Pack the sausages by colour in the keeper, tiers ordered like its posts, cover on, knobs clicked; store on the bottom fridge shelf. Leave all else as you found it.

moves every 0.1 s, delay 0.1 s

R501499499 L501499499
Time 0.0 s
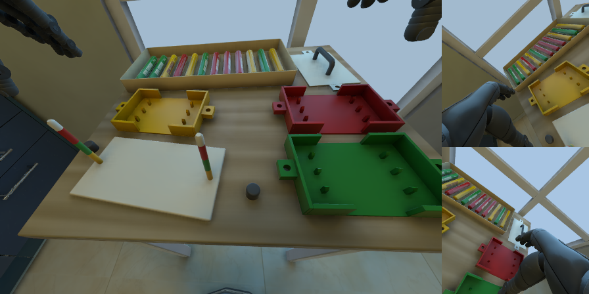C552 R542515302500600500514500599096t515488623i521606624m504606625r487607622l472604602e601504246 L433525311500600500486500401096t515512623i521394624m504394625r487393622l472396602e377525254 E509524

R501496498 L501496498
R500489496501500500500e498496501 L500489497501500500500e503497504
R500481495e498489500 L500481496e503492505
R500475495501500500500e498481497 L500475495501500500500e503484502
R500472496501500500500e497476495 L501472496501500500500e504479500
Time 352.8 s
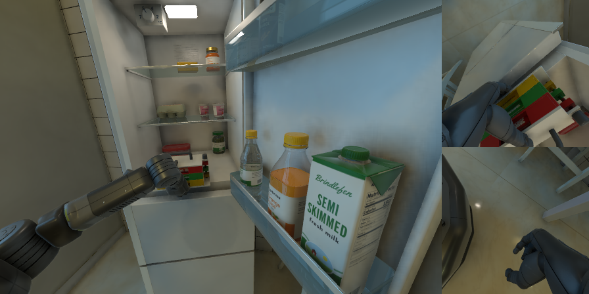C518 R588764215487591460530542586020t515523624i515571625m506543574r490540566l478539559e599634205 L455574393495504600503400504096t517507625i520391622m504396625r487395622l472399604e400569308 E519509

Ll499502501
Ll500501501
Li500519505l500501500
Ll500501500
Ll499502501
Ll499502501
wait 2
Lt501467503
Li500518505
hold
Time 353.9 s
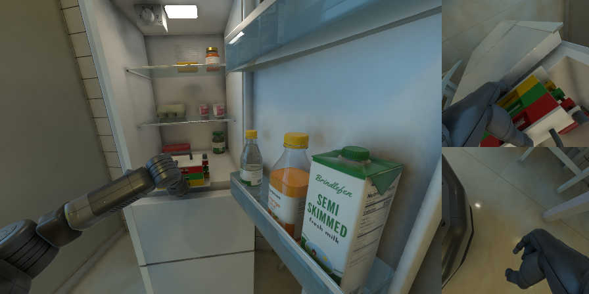C518 R588764215487591460530542586020t515523624i515571625m506543574r490540566l478539559e599634205 L455574393495504600503400504096t517507625i520391622m504396625r487395622l472399604e400569308 E519509

hold
Li500519505
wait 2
Ll499501501
hold
Ll499500500
Ll500499500
Lt501467503l500499499
hold
Ll499501500
hold
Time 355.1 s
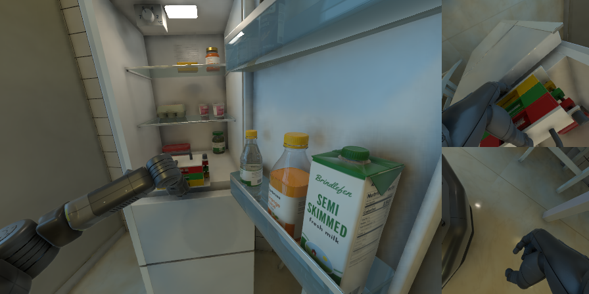C518 R588764215487591460530542586020t515523624i515571625m506543574r490540566l478539559e599634205 L455574393495504600503400504096t517506625i520390622m504395625r488395622l472398603e400569309 E519509

Lt501466502l499501501
Lt501470503i500517505m499515501
Lt500487502i500507502m500507500r500502501
Lt500501500i500501500m501500500r500499500l500501500
Lt500502500i500500499m500499500l501500500
Lt500502500i500499500m500499500r500499500l500499500
Lt501500500i500499499m500499499r500498499l500498499
Lt500501499i500497498m500497498r500497498
Lt499507496i500496497m500496497r500495497l500496498
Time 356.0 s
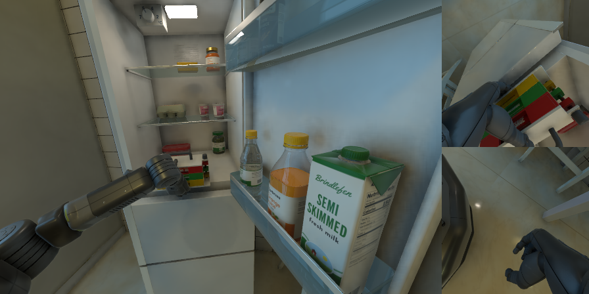C518 R588764215487591460530542586020t515523624i515571625m506543574r490540566l478539559e599634205 L455574393495503600502400503096t517511624i521387620m504392625r488392621l472396602e399569308 E519509

Lr500497498
Lt498505498i500499500m500499500l499496497
Li500502502
Li500504503
Li500505503l499496498
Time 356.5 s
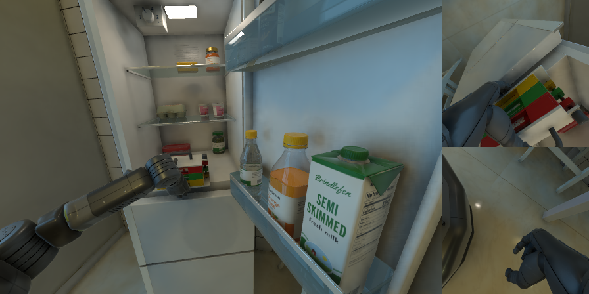C518 R588764215487591460530542586020t515523624i515571625m506543574r490540566l478539559e599634205 L455574393495503600502400503096t515517620i521384618m504389623r488388619l472393601e399569308 E519509

L500499496i501505502
L500499491i501504502l500498499
L501498485i500503502
L502499481i500501501l500501501
L502499479500500499500
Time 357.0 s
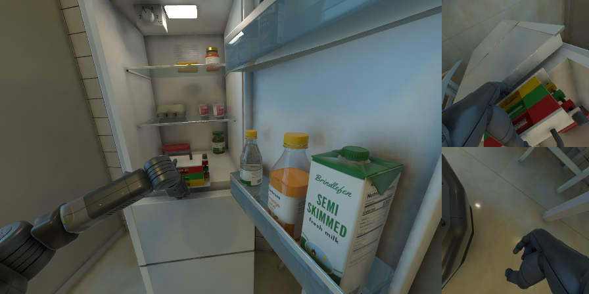C518 R588764215487591460530542586020t515523624i515571625m506543574r490540566l478539559e599634205 L455574390495503600502400503096t515517621i521389621m504389623r488388619l472390598e398569307 E519509

L502498480499499498500
L502497483498498495500
L502495488498497490500
L501494493497496486500
L500494495496496484500
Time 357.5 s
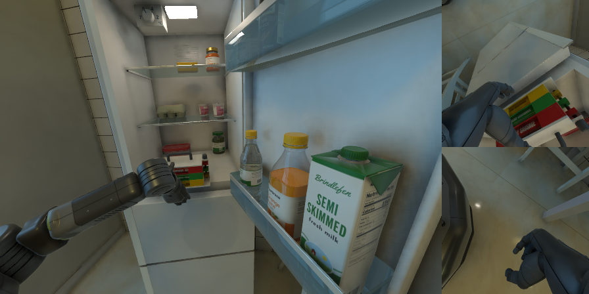C518 R588764216487591460530542586020t515523624i515571625m506543574r490540566l478539559e599634206 L456573380493506600493400506096t515517621i521390622m504389623r488388619l472391599e396569306 E519509

L500494496496496483500
L501493497496495482500
L501494498496495482500
L501497498496495483500
L501500499496495483500
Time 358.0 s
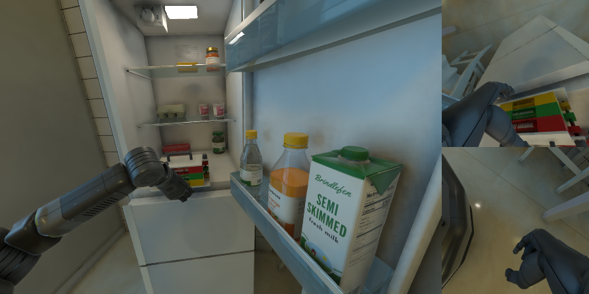C518 R588764216487591460530542586020t515523624i515571625m506543574r490540566l478539559e599634206 L456571378488517598461409511096t515517621i521390622m504389623r488388619l472391599e394569304 E519509

L501502500497495482500
L501503500497496482500e492501492
L501504500496496483500
L500503501496495483500
L501504501496495483500
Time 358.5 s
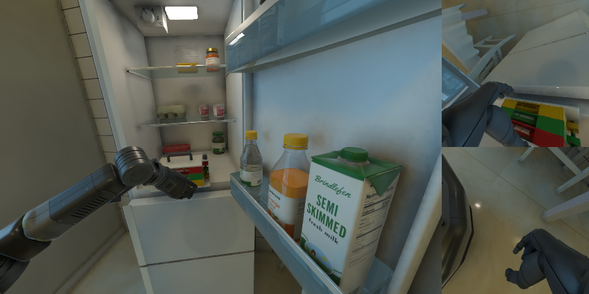C518 R588764216487591460530542586020t515523624i515571625m506543574r490540566l478539559e599634206 L457573378487528595433427512096t515517621i521390622m504389623r488388619l472391599e390571301 E519509

L501504501496495482500
L501504500496496482500
L501503500496496483500
L500503501496495483500
L501504501496495483500
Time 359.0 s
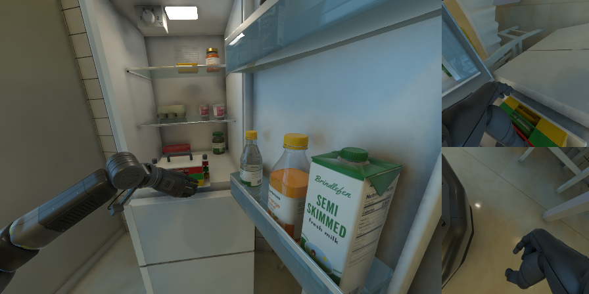C518 R588764216487591460530542586020t515523624i515571625m506543574r490540566l478539559e599634206 L458576379490540591412454510096t515517621i521390622m504389623r488388619l472391599e387573297 E519509

L501504501497496483500
L500504501497496483500
L500504500496495483500
L501503500497496485500
L501503500498497489500
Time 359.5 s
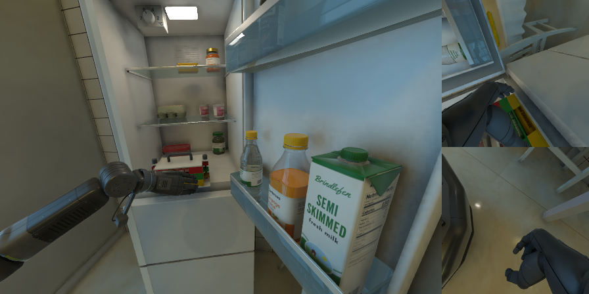C518 R588764216487591460530542586020t515523624i515571625m506543574r490540566l478539559e599634206 L458579379496549587401486504096t515517621i521390622m504389623r488388619l472391599e383575292 E519509

L500501500499498494500
L501499500
hold
hold
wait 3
L501500500
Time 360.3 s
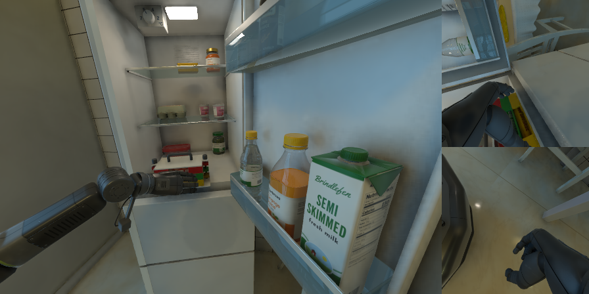C518 R588764216487591460530542586020t515523624i515571625m506543574r490540566l478539559e599634206 L458580380499551586400497501096t515517621i521390622m504389623r488388619l472391599e381575290 E519509

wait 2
L501499500
hold
L500499501
L499501504500501499500
L499502508
L499502512499501500500
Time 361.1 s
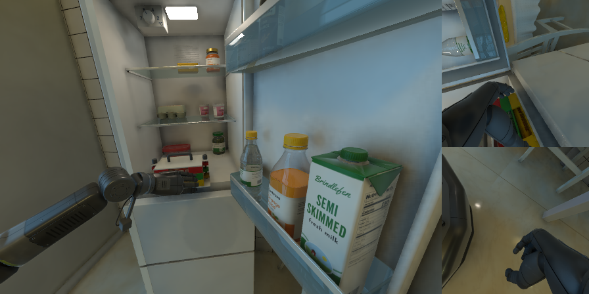C518 R588764216487591460530542586020t515523624i515571625m506543574r490540566l478539559e599634206 L458580381500551586400497501096t515517621i521390622m504389623r488388619l472391599e382576291 E519509

L499502515
L499501516
L500500517
L499500519
L499501522t497497501r499501501e509501510
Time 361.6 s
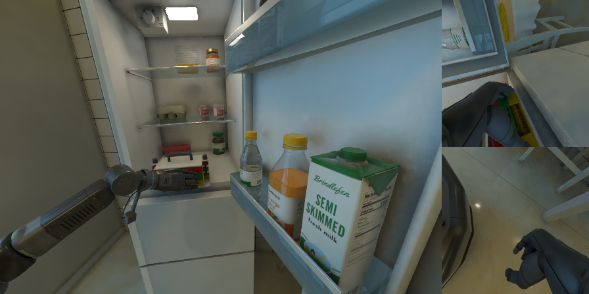C517 R588764216487591461530542586020t515523624i515571625m506543574r490540566l478539559e599634206 L458581388500552585400497502096t518520620i521390622m504389623r489388618l472391599e385578296 E519509

L499501523t496496501r498501501
L499501523t495496501
L499501522t495495501r497502502
L499501522t495495501r497503502
L499500522t495495501
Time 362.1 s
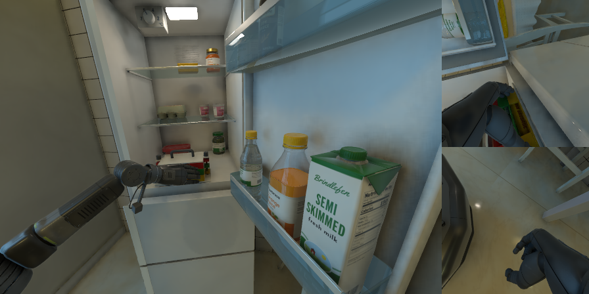C518 R588764216487591460530542586020t515523624i515571625m506543574r490540566l478539559e599634206 L458581397500552585400497502096t517519620i521390622m504389623r489387618l472391599e391578301 E519509

L500500522r497505502
L500500521t495496501
L499500521t495496501r498506502
L499500521t495495501r498506502
L499500522r498507502
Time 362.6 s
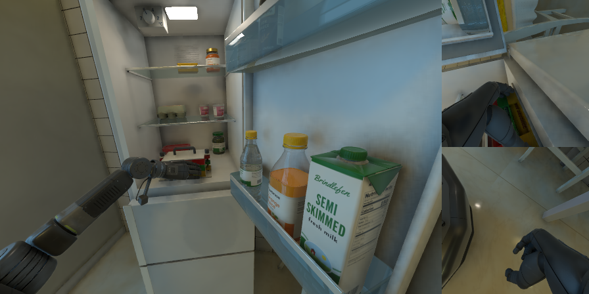C518 R588764216487591460530542586020t515523624i515571625m506543574r490540566l478539559e599634206 L458581407501552585400497502096t516518620i521390622m504389623r487386619l472391599e398579307 E519509

L499500521t495495501
L499500521t495496501r498507502
L499500521
L498500521
L498499522t495496501r499506502
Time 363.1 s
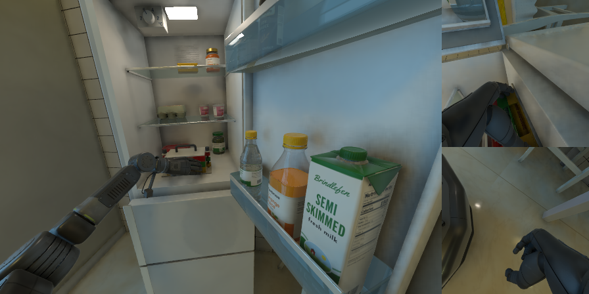C518 R588764216487591460530542586020t515523624i515571625m506543574r490540566l478539559e599634206 L458581417501552585400497503096t515517620i521390622m504389623r487388619l472391599e406579312 E519509

L498499521
L499499521
L499499521r499506502
L499500521
L498500520
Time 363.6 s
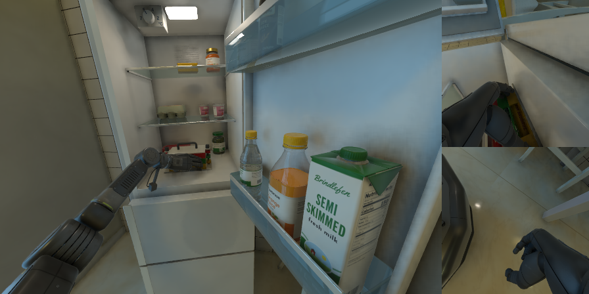C518 R588764216487591460530542586020t515523624i515571625m506543574r490540566l478539559e599634206 L458581427501552585400497503096t515517621i521390622m504389623r487389619l472391599e416575318 E519509

L498500517t496496501
L499500513
hold
L499500504
Lt496496501
